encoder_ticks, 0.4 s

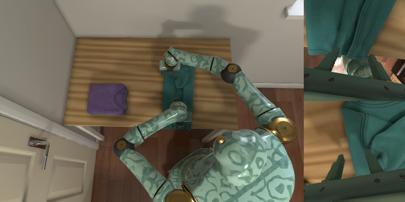R joints 94 11 -96 48 -114 89 -135, 654 -110 844, 6 9 -99, -57 -82 -11, 49. L joints 88 18 -92 112 110 -96 88, 371 -10 853, -10 -14 -98, -56 -81 17, 70. Torso joints 263. Base. Camera 224 242 2015, 27 -15 -95, -55 -83 -3
3116,2178,958,2592,749,3056,515,49,3047,2249,998,3319,3304,953,3052,70,263,0,0,2048

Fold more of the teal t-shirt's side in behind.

3142,2219,965,2673,750,3065,549,49,3048,2248,992,3317,3298,948,3049,73,263,0,0,2048
